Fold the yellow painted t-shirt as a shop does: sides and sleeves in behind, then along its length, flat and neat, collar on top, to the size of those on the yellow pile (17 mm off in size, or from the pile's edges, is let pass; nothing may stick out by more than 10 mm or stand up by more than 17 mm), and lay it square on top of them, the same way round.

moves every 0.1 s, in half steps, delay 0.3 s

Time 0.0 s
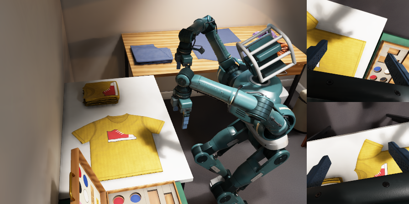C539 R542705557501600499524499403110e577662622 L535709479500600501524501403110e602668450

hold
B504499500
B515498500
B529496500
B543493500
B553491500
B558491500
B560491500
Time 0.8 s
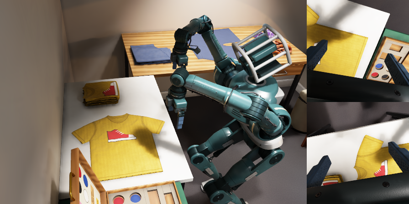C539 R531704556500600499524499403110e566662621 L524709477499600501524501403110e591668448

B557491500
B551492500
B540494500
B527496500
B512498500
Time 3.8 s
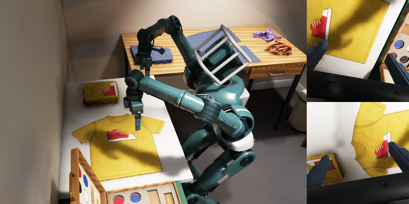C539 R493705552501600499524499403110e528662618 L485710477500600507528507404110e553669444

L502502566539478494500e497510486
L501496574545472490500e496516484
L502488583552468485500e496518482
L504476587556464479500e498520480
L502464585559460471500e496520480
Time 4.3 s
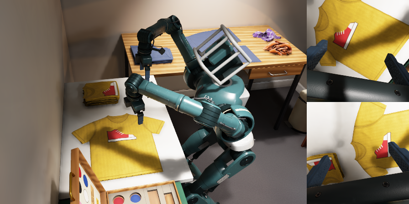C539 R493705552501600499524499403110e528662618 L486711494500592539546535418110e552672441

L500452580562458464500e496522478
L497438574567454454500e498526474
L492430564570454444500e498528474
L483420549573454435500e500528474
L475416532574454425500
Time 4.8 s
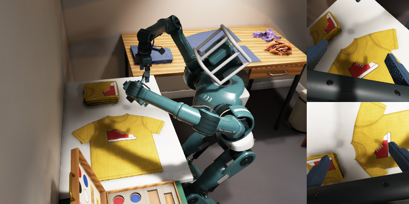C539 R493705552501600499524499403110e528662618 L486700516499558582582548467110e551677436

L467418513572456416500
L456422494575460407500
L448436475576464399500e504530474
L440454460577468391500
L436474452577472389500
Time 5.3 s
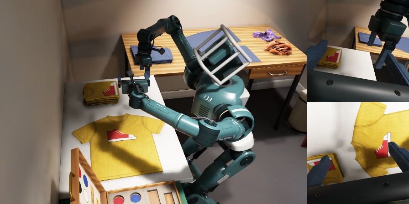C539 R493705552501600499524499403110e528662618 L479678522481501598596481519110e551686428

L437494446575474387500
L439510444573476384500
L450524451569476388500
L463540462561476391500
L481554470550476396500e516486496
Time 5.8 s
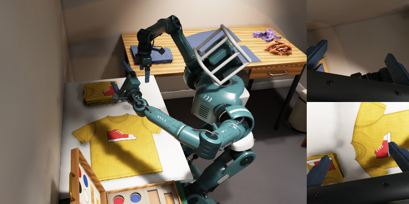C539 R493705552501600499524499403110e528662618 L462673509442478578524403490110e554693422

L495570473537476405500
L505594470518474415500
L510618459499474426500
L519638448480478434500
L528650434466484440500
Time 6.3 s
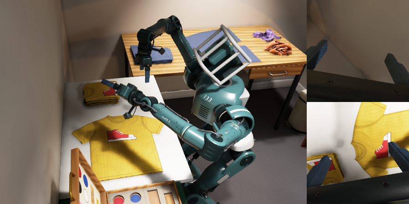C539 R493705552501600499524499403110e528662618 L457689501420516558449431449110e557691421

L539648425457490446500
L552640421455496447500e504502496
L562626422457500450500e504500496
L569608426462502452500e504502496
L573592433466504453500e502504496
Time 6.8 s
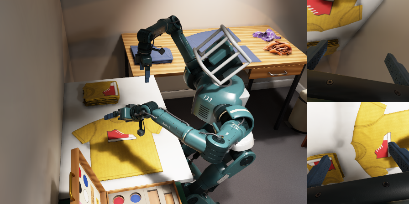C539 R493705552501600499524499403110e528662618 L466727484437570535424452457110e559692419

L572574441472506455500e500504498
L569560446476506460500e500504498
L565548452479508464500e502502498
L560538460483508468500
L551528467487506473500
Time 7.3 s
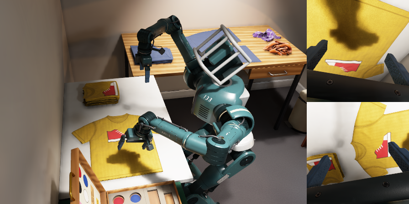C539 R493705552501600499524499403110e528662618 L484751467473595512407477472110e560694418

L543522474488504477500
L532514481492504481500
L523508486495502487500
L513504491497502494500
hold
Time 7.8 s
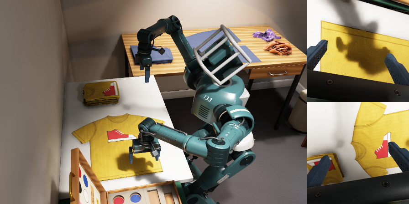C539 R493705552501600499524499403110e528662618 L497759458497600501402497479110e560694417

L500500500500500498500
hold
hold
hold
R502500498498500500500
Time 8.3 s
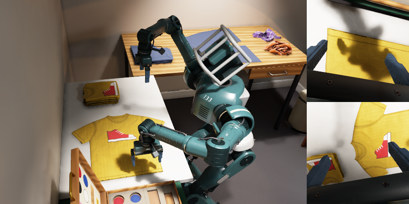C539 R493705552501600499524499403110e528662618 L499759457500600500402500479110e560694417

R505502492494500497500
R510504483491500493500
R515504473485502491500e498502502
R518504464479502488500e500502504
R524502458473504483500e497506508
R529500449468506479500e493510509
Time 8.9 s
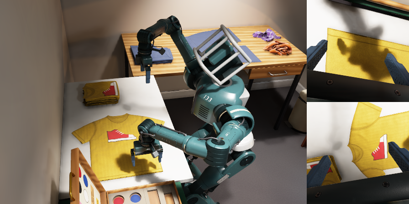C539 R495705549505600492523491403110e528663618 L499759457500600500402500479110e560694417

R532492443464508476500e493510511
R536482437460510472500e493512511
R537472431457514468500e491514513
R533462429453518463500e491516515
R529448430452522459500e490518517
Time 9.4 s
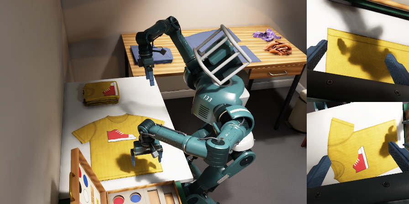C539 R503704535522590463512459409110e527665621 L499759457500600500402500479110e560694417

R520436434450526453500e490518517
R508424438451530447500e492518517
R491416447451536441500e492522519
R474412457454540437500e490524521
R455412468456544434500e490524521
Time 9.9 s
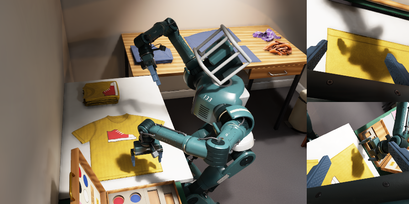C539 R509689517538552423470428437110e524669624 L499759457500600500402500479110e560694417

R432422477461546426500e490524519
R413444482468550415500e487524513
R400476478479550402500e480522502
R396512474486548390500e473522491
R398548474493546385500e469524485
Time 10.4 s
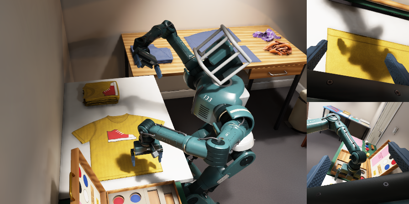C539 R494669508515500401412454487110e522675629 L499759457500600500402500479110e560694417

R405578481499544383500e471524483
R421600490501544386500e471524483
R434622500505546388500e473524483
R447638513510548390500e475522486
R453644534514552399500
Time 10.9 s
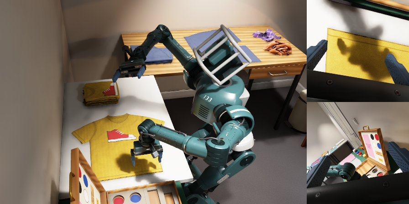C539 R469683503468504405421553529110e514681625 L499759457500600500402500479110e560695417

R461640553517556407500
R476640566520558414500
R493632570522558422500e488516495
R511622571523556428500e488518495
R525608573525552432500e490514495
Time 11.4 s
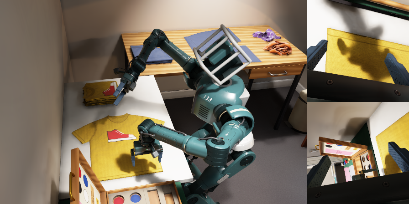C539 R458721514452554431513582556110e510685623 L499759457500600500402500479110e560694417

R538594570526548438500e490510495
R546580567525544446500e490512495
R548566565527540452500
R544552561526536458500
R539540556525532466500
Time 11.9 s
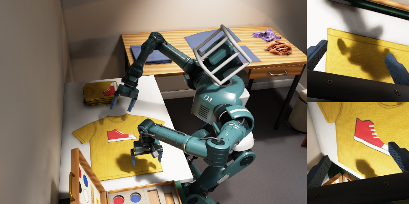C539 R466748533471590467578542547110e507689622 L499759457500600500402500479110e560694417

R533528553523528472500
R527518549520522480500e498508504
R520512540516518483500e499508506
R513510529513512489500
R508506521509508493500
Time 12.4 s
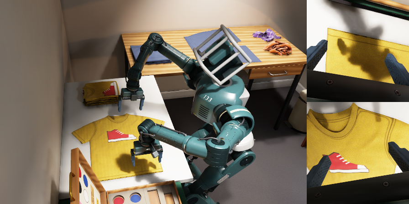C539 R477758548494600493596508527110e506690621 L499759457500600500402500479110e560694417

R505502511504504496500
hold
hold
R500506500500500500460 L500508502500500500460
R500514500500500500460 L500514502500500500460
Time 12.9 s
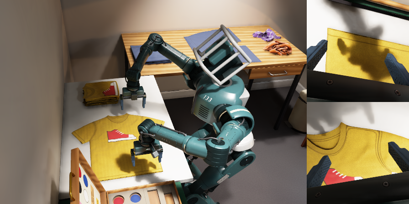C539 R479759553500600500598500521110e506691622 L499759457500600500402500479110e560695417

R502520500500500500460 L500522502500500500460
R502524500500500500460 L500524502500500500460
R502528500500500500460 L500528504500500500461
R502530500 L500530504
R502532500 L500532504e494504501
R502530500 L500530504
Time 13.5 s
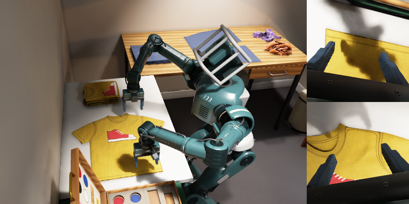C539 R479764553500600500598500521076e505693622 L499764458500600500402500479075e559697417

R502528498 L500528504
R504526498 L500526502
R502520500 L500520502
R502516500 L500516502
R500510500
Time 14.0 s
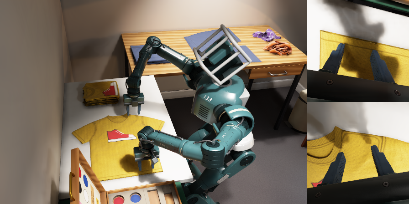C539 R480772553500600500598500521049e503696621 L498772459500600500402500479050e557699417

R500504500 L500504500
hold
hold
hold
hold
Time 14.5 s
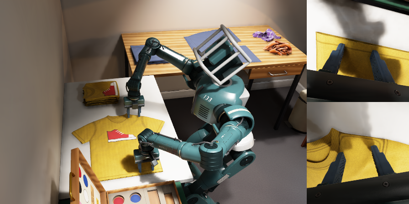C539 R480775553500600500598500521049e503697621 L498775459500600500402500479050e556700417

R500502500 L500502500
R500506500 L500506500
R500508500 L500508500
R500506500 L500506500
R500506500 L500506500
R500508500 L500508500
R500508500 L500508500
R500508500 L500508500500500500500
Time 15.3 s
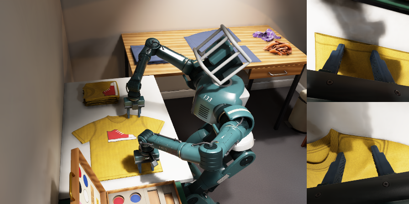C539 R480776553500600500598500521049e503698621 L498776459500600500402500479050e556701417

R500506500
R500506500 L502506500
R498506500
R498508500
hold
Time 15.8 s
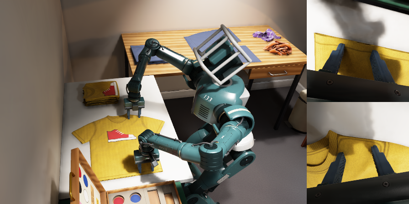C539 R480778553500600500598500521049e502699621 L498776459499600500402499479050e556701417

hold
R500506500500500500495 L500506500500500498495
hold
L502508500
R498504500
R498506500502500500495 L502506500500500498495
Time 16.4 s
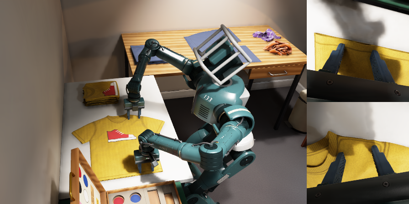C539 R480778553500600500598500521045e502699621 L498776459499600500402499479045e556701417

hold
hold
hold
R498506500500500500495 L500508498500500500495
hold
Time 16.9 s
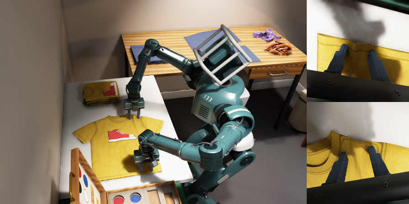C539 R480778553500600501598500521040e502699620 L498776459500600500402500479040e556701417

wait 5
L502506498
hold
L502508500
hold
hold
hold
R500508500
hold
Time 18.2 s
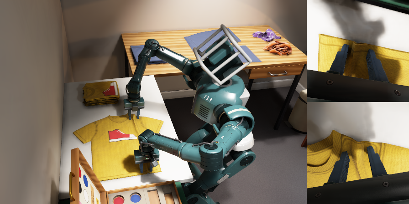C539 R480778553500600501598499521035e502699620 L498776459499600500402499479035e556701417

R498506500
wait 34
R500508500500502502495 L502508498500500498495
hold
R498506502500500500500
L500508500
hold
hold
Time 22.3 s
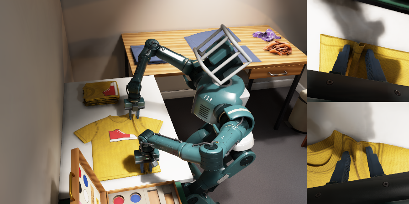C539 R480778553500600500598500520030e502699620 L498776459499600500402499479031e556701417

hold
hold
R498508500
hold
hold
hold
hold
R500506502
hold
hold
R498508500 L500506498
hold
hold
L500508500
R498506502
hold
hold
R500508500
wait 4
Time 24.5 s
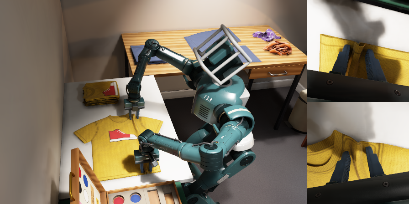C539 R480778553500600500598500521030e502699620 L498776459499600500402499479030e556701417

hold
R498506500
hold
hold
R500508502 L500506500
hold
hold
R498506500 L500508500
hold
hold
hold
R500508502
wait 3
R498506500
hold
hold
R500508502 L500506498
hold
L500508500
R498506500
R498506500500500500495 L500508500500500498494
hold
R500508502
L502506498500500500500
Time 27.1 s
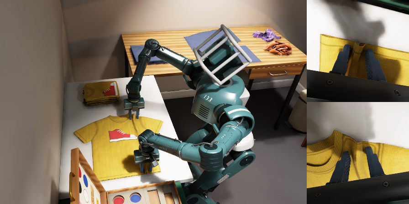C539 R480778552500600500598500520028e502699620 L498776459499600500402499479025e556701417

L502508500
hold
hold
R500506502
hold
hold
